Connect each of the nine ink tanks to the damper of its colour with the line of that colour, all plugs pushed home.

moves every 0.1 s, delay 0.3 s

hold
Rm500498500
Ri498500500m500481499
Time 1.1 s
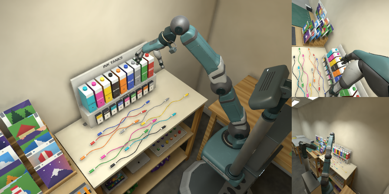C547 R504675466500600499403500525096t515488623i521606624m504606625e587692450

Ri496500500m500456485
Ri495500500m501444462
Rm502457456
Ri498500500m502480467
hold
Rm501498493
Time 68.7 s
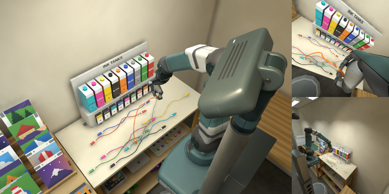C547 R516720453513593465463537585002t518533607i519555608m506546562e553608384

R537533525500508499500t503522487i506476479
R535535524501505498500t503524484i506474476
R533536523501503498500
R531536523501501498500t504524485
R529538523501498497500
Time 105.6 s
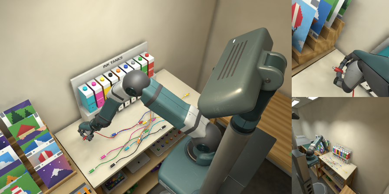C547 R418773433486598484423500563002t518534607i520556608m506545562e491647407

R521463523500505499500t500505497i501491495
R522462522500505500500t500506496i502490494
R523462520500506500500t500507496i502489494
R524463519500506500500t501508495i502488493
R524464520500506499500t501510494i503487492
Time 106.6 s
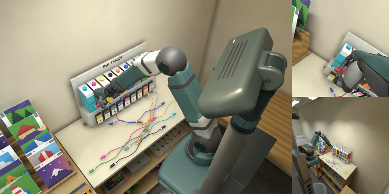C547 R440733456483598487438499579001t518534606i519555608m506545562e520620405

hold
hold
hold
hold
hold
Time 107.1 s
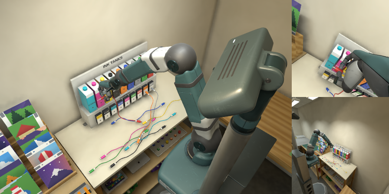C547 R445726459483598488442500581002t518534606i520556608m506545562e526617403

R501496501
R502493502
R504490503500501500500
R505488504
R505485505500501500500
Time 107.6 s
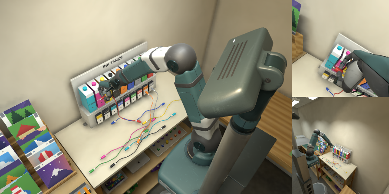C547 R446725460483598488442500581002t518534606i520556608m506545562e526617403

R506484506500502500500
R507484506
R507484506500502500500
R507485506
R507485506500502500500
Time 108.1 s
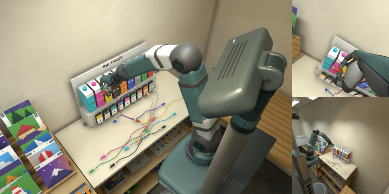C547 R448718462483598489444500583002t518534606i520556608m506545562e530615401

R508485507500502499500
R509485508500502499500
R509486508500502500500
R509487507500503500500
R508488507
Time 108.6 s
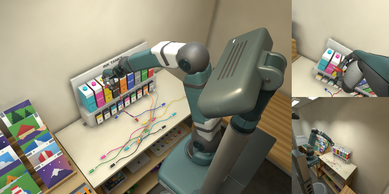C547 R452710465482598489447500585002t518534606i520556608m506545562e535613398

R506491506500502500500
R505494504
R504495503
R502497502
hold
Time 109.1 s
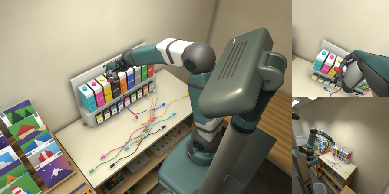C547 R456703469482598490450500587002t518534606i520556608m506545562e538611396

hold
hold
hold
hold
hold
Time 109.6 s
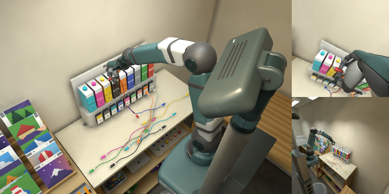C547 R457702469482598490451500587002t518534606i520556608m506545562e539611396

hold
hold
hold
hold
hold
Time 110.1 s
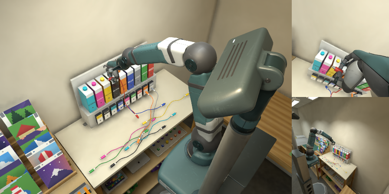C547 R457702469482598490451500587002t518534606i520556608m506545562e539611396

hold
hold
hold
hold
hold
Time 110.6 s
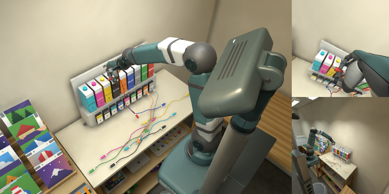C547 R457702469482598490451500587002t518534606i520556608m506545562e539611396

hold
R500501501
R498505502
R496510504
R494516504
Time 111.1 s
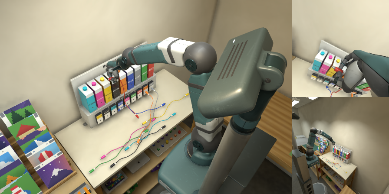C547 R457702469482598490451500587002t518534606i520556608m506545562e539611396

R493521502
R492525497500499500500
R491528492500498500500t501503498
R488531486500496500500
R485532481500495500500
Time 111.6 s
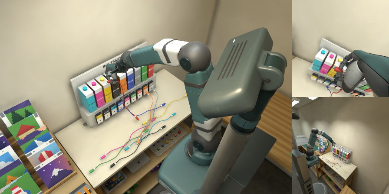C547 R454709471482598490450500587002t518534606i520556608m506545562e535613400

R484533477500494500500
R484535474500494500500
R486535472500494501500
R488533469500493501500
R490532466500493500500
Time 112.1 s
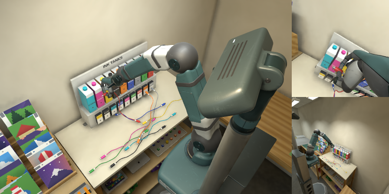C547 R447726463483598488444500583002t519534606i520556608m506545562e526617404

R491531466500493500500
R492531465500493500500
R493531465500493500500
R495532465500493500500
R496532465500493500500
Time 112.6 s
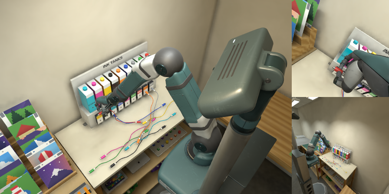C547 R441744446485598486434500575002t519534606i520556608m506545562e515623405

R497532465500493500500
R497532465500493501500
R498532465500493501500
R500533465499493500500
R501533466499493500500
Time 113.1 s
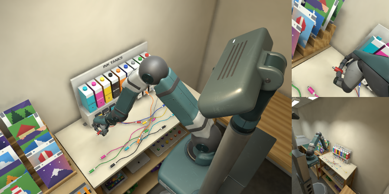C547 R439762428487598485424500565002t519534606i520556608m506545562e503631404

R502533468500494500500
R502532471499495500500
R502530475498497500500
R503527479497499500500
R503523484496501501500
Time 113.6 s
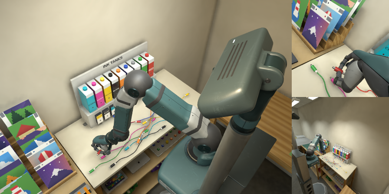C547 R439780409489598483416500555002t519534606i520556608m506545562e490644400

R502519487496503501500
R502515491496503500500
R502511494497502500500
R501508496498502500500
hold
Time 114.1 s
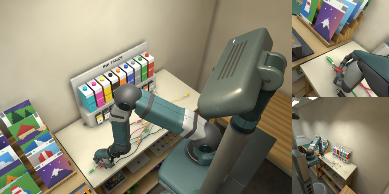C547 R440794399488597477416502554002t519534606i520556608m506545562e482656396

R501501499t500505497i500492496
hold
hold
hold
hold
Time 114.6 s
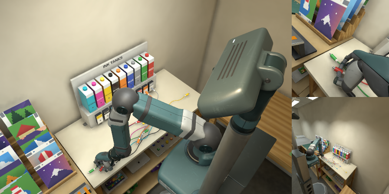C547 R441798397487596474417504556002t519534606i520556608m506545562e480659395

hold
hold
Rt500502499i501496497m500500503
Rt499497501i499505499m500499506
Rt499493501i499510499m500499510
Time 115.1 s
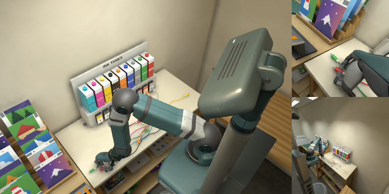C547 R441798397488596474417504556002t518534606i518556609m506545562e480659395

Rt499493501i499511499
Rt500495500m500500505
Rt500498499i500503500m500500502
Rt500500499m500500502
hold
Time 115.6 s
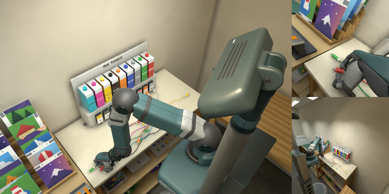C547 R441798397488596474417504556011t517528607i518564608m506544571e480659395

hold
hold
hold
R500498501
R501491503500501500500
R504483506
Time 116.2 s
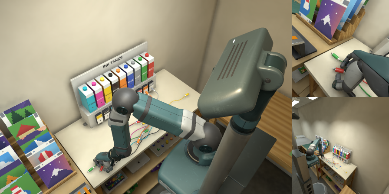C547 R441798397488596474417504556014t517527606i518567608m506544574e480659395

R509476513500503500500
R514474522501505500500
R519475532501507500500
R524477538502509499500
R526481542502510499500
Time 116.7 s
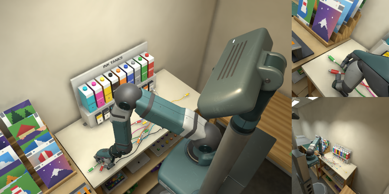C547 R443791400487596475419504558014t517527606i518567608m506544574e483653397

R527485544502510499500
R528490545502511499500
R528493546502511499500
R529496546502511498500
R529498547502511499500
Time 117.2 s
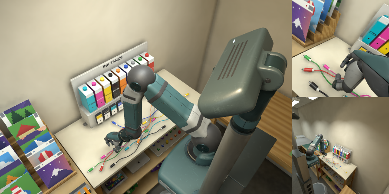C547 R454780418484597480428503570014t517527606i518567608m506544574e495641408

R529500547502511499500
R529503547502511498500
R529507546502511498500
R529511545502510498500
R528515544502509498500
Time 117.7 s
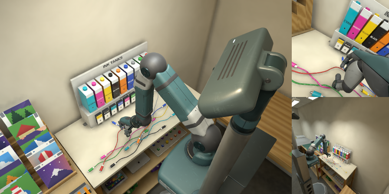C547 R470777444482598487446502584014t517527606i518567608m506544574e506639422

R526518541502509499500
R521521532501507499500
R516521523501505499500
R510517513
R505512506
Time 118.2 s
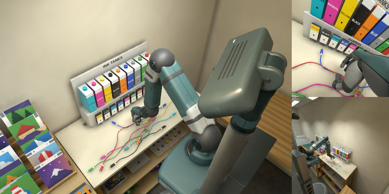C547 R484784468483598493463501593014t517527606i518567608m506544574e515646436

R502506502
hold
R501500500
hold
hold
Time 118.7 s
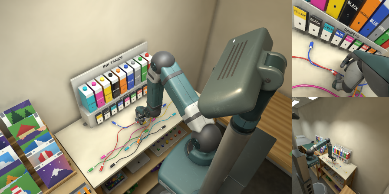C547 R489792474484598494467500594014t517527606i518567608m506544574e516653442

R500500499500499499500t500504499i500497499m500500499
R501501499500498499500t500501500i499500500m499500500
R501502499501497498500t500505498i500495498m500500499
R501502498501496498500t500499500i500500501m500500501
R500503497501496498500t501504499i501496499m500500499
R500503498501496498500t500498501i500501501m500500501
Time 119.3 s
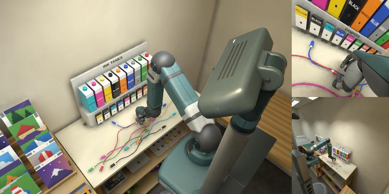C547 R489793474485599494465500594011t517529606i517566607m506544574e516654442

R501503499501497498500t500499501
R501504499500498498500
R500504499500498499500
R500504499
R500505500
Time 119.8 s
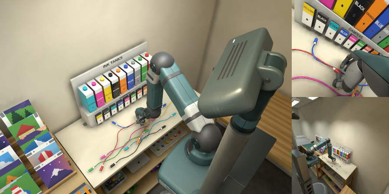C547 R490794473490599495459500591010t518529606i518565608m506543574e515655443

R500505500
R500505500
R500505500
R500504500
R500503500
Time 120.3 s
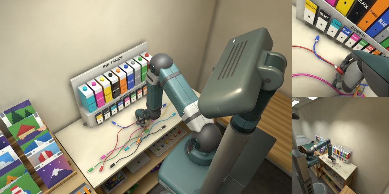C547 R490797473491599495458500591011t517529606i518565608m506543574e515657444

R501503500500500500500
R501503500
hold
R501503499i499500501
hold
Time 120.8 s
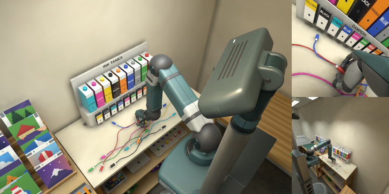C547 R490798473490599496458500591011t518529606i518565607m506543574e514659444

Ri499501502
hold
hold
Rt500505500i500496502
Ri500496501
R501503499i500501501
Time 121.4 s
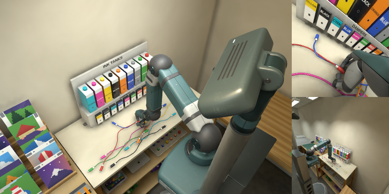C547 R490799473490599496458500591010t518529606i518565607m506543574e514659444

hold
Rt500501500
Rt500498500i500501501
Rt500499499i500498500m500500499
Rt500502500i500497502m500500499
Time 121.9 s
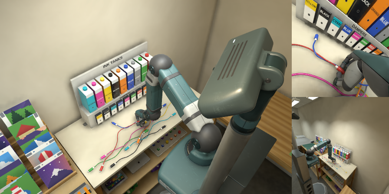C547 R490799473490599496458500591005t518534606i518563606m506543574e514659444

Rt500504500m500500499
Ri499502501m500500501
Ri499503501m500500501
hold
Rt500501500
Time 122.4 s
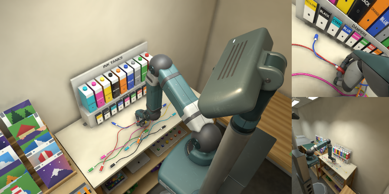C547 R490799473490599496458499591003t518535606i518562607m506543574e514659444

Rt500497499i500500501
Rt500499499i500498501m500500498
Rt500502498i500496500m500500497
Ri501496499m500500497
Rt500502501i500502502m500500501
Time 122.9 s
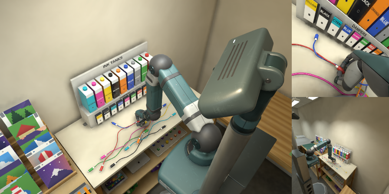C547 R490799473490599496458500591002t518537606i518564606m506543574e514659444

Rt500498501i500501501
Rt500500499i500499501m500500501
Rt500503498i500496500m500500497
hold
Rm500500497
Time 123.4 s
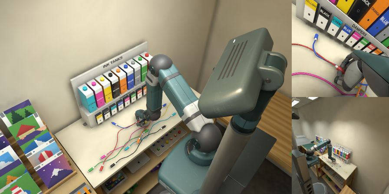C547 R490799473490599496458500591001t518537606i518563606m506543573e514659444

Rm500500497
R501501499m500500497
R501499499i501496499m500500497
R500496499m500500497
R499492501t501503499m500500497
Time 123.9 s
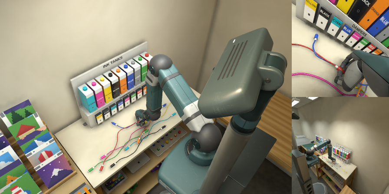C547 R490799473490599496458500591000t518537605i518561606m506543569e514659444

R497490503m500500497
R495490506m500501498
R494491507t500504498m500501498
R493493509i500496499m500501499
R493496507m500501499
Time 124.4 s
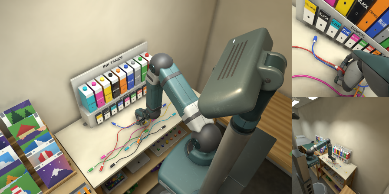C547 R489796474490599496458500591000t518537605i519560606m506543565e515656443

hold
R499500501
hold
hold
hold
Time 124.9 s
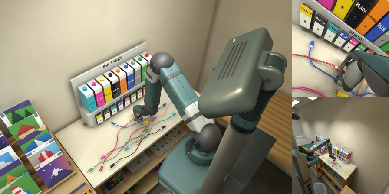C547 R486793477490599495458500591000t518538605i518560607m506545563e515654442

R500500502
R500501504
R500502507
R499502509
R499502510500501500500
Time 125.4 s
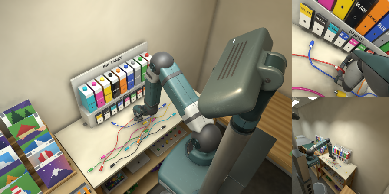C547 R486793477490599495458500591000t518538605i518560607m506545563e515654442

R499503510
R499503509500501500500
R499504508
R498504507
R497504506
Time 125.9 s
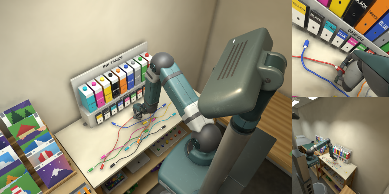C547 R486794482491599496459500591000t517538605i518560607m506545563e516656444

R497503505
R497504504
R498505503
R498504503
R498503503
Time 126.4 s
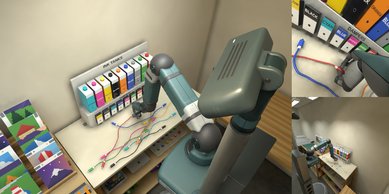C547 R484796486491599496460500592000t517538605i518560607m506545563e515659445

R498504502
R499503502
R499502501
R499502501501497499500
R499501500502494497500
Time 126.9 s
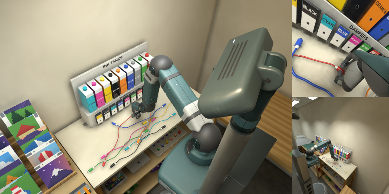C547 R483799487491599495460500591000t517538605i518560607m506545563e515661446

R500501500503492495500
R500501500504490493500
R499501500504487492500
R499501500505486492500
R500501500506486492500
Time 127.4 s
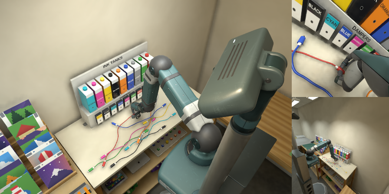C547 R483799488495600498453500588000t517538605i518560607m506545563e514662446

R500501500507486492500t501503500i501495498
R500501499507486492500
R500501499507486492500
R500501499508486493500
R500501499509486493500
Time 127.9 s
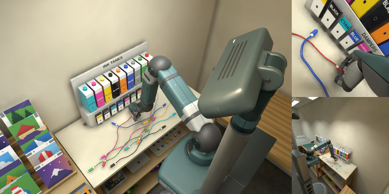C547 R483799488509599509432499574000t518537605i518560607m506545563e513661445

R500501499509487493500
R500501499510487494500
R500501499510487494500
R501501498510488494500
R501501499510490496500
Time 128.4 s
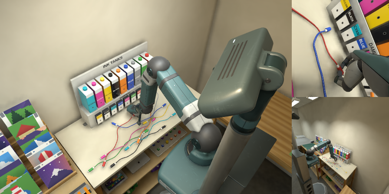C547 R483798489517595528416500554001t518537606i518560607m506545563e512662444

R501502499508492497500
R500502500506494497500
R500502500504496498500
hold
R501502500501499500500
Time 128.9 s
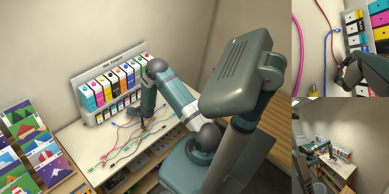C547 R483798489518586547407500536001t518537606i518560607m506545563e510664444

hold
hold
Rt500506498i501494497
R501501500t501510495i502491495m500500501
R501499500t501511494i502489494
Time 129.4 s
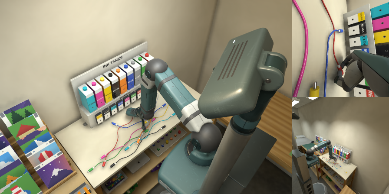C547 R483798489518584552405500533001t518537606i518560607m506545563e510665444

R501496500
R501493500500500500500t501511494
R500489500m500500499
R500486500
R500484500
R500485500
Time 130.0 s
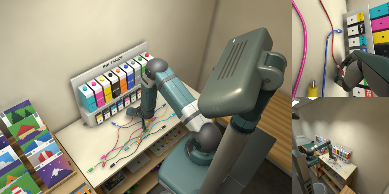C547 R483796489518584551405500533000t518537606i518560607m506545564e510663444

R500489501
R500494501
hold
hold
R501496500500500499500t502514492i503487492
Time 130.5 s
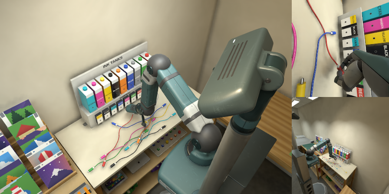C547 R483789489518584552405500533000t518537606i518560607m506545563e512656441

R502491501500499498500t503522486i505480486m500500501
R503489503500497495500t503524483i504478483
R504489505499495492500
R506489507498494490500t504523484i504477483
R508490508498492488500m500500499
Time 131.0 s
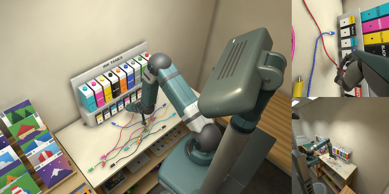C547 R483786489519584552405501532000t518538605i521560607m506545563e513654441

R508492508498491487500t505522485
R508494508498490487500
R509496509498490487500
R509497509497490487500
R509498510496490488500
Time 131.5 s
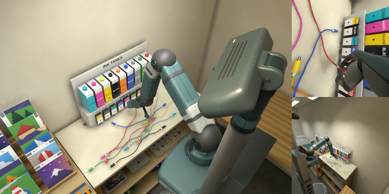C547 R487781493528580552404521519000t516539605i519560607m506545563e516647439

R509499510496489488500
R509500509496488488500
R508500509496488489500
R508501510495488490500
R509503510495488490500
